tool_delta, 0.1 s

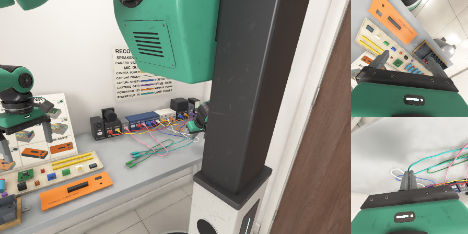R 114 487 903, -21 87 45, -91 0 -42, 2. L -423 336 507, 0 100 0, -36 0 -93, 110. Base. Camera 548, 2 39 92, 100 -5 0

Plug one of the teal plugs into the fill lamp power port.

R496472493500500499498 L500500500 B500500500
